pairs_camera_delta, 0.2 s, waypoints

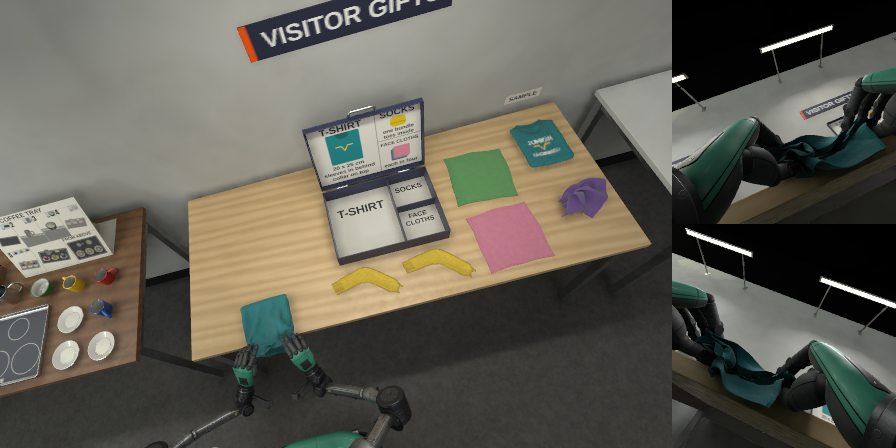R -189 440 1465, -55 -65 52, -20 -50 -84, 4, tips 17 34 125, 25 53 126, 8 53 128, -13 48 122, -28 49 109. L -307 474 1466, 21 -85 48, 15 52 84, 4, tips 15 -34 126, 21 -53 126, 3 -52 127, -13 -48 122, -28 -49 109. Base. Camera 2270, -16 -46 -87

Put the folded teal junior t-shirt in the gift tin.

R: position x=+0 y=-1 z=-1 rotation rx=-0.2 ry=+0.3 rz=+0.2 grip=-4 thumb thumb_x=+2 thumb_y=+35 thumb_z=-16 index index_x=-5 index_y=-18 index_z=-9 middle middle_x=-3 middle_y=-15 middle_z=-8 ring ring_x=+0 ring_y=-1 ring_z=+0 little little_x=+0 little_y=+1 little_z=+0 | L: position x=-1 y=+0 z=-1 rotation rx=-0.2 ry=+0.2 rz=-0.1 grip=-4 thumb thumb_x=+4 thumb_y=-38 thumb_z=-17 index index_x=-2 index_y=+20 index_z=-9 middle middle_x=+2 middle_y=+11 middle_z=-6 ring ring_x=+0 ring_y=+1 ring_z=+0 little little_x=+0 little_y=+0 little_z=+0 | base forward=+0 left=+0 turn_left=+0.0
